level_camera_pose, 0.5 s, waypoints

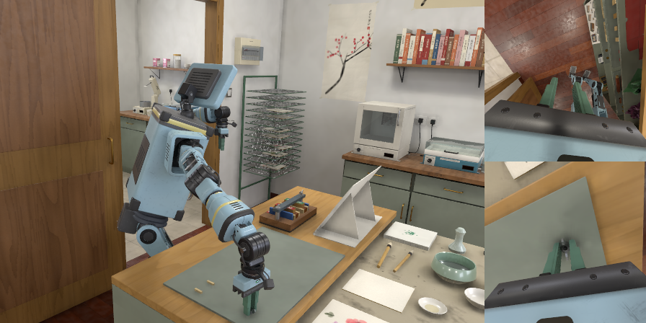R 55 722 983, 0 100 0, -72 0 -69, 17. L -102 502 2164, 0 100 0, 33 0 -94, 30. Base. Camera 742, 1 26 97, 100 -4 0
R514681496500600500428500431017 L475626791500600500533500406030 B500500500

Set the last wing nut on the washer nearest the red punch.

R514667496499600500428499431010 L475625791
